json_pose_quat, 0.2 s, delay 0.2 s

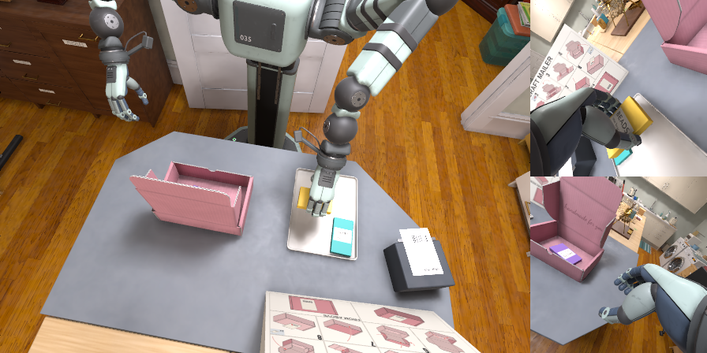R 439 -232 175, -1 34 -94, 100 1 -1, 45, tips 13 11 104, 17 68 105, 3 68 105, -11 69 102. L 531 265 117, -1 -1 -100, -100 -8 1, 50, tips 13 -5 105, 17 -67 105, 3 -67 105, -11 -67 102. Base. Camera 844 200 765, -46 -9 -88, -28 96 5
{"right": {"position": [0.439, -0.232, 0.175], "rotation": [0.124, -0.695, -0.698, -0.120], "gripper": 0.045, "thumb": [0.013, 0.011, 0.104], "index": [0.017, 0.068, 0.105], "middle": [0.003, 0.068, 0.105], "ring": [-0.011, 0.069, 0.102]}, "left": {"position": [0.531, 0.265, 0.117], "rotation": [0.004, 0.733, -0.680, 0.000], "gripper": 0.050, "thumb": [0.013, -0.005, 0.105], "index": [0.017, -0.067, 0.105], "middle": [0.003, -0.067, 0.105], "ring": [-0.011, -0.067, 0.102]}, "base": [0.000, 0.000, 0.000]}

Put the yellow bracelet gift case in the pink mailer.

{"right": {"position": [0.438, -0.232, 0.175], "gripper": 0.044, "thumb": [0.012, 0.011, 0.104], "index": [0.018, 0.068, 0.105], "ring": [-0.011, 0.068, 0.102]}, "left": {"position": [0.500, 0.169, 0.120], "rotation": [0.004, 0.691, -0.723, 0.000], "gripper": 0.035, "thumb": [0.013, -0.023, 0.104], "index": [0.017, -0.056, 0.104], "middle": [0.003, -0.061, 0.105], "ring": [-0.011, -0.065, 0.102]}}
